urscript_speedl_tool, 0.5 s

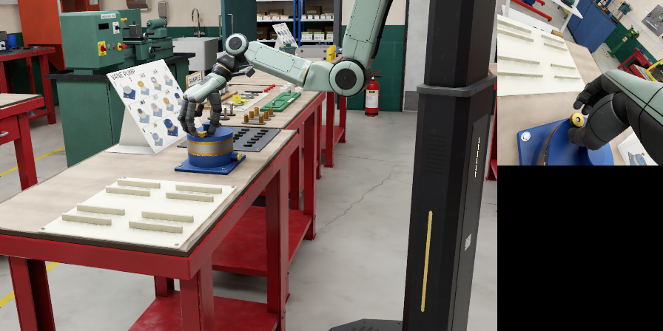R -144 370 1527, -5 100 -2, -88 -5 -47, 37, tips 19 28 149, 31 85 150, 8 84 150, -13 48 80. Base. Camera 490, -1 30 95, 100 2 0

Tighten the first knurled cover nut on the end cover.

speedl(in_tool([-0.028, -0.022, -0.090, 0.00, 0.00, 0.00]), a=5)
rq_move(172)
set_thumb([0.000, 0.000, 0.000])
set_index([0.000, 0.000, 0.000])
set_middle([0.000, 0.000, 0.000])
set_ring([0.000, 0.000, 0.000])
set_base([0.000, 0.000, 0.000])
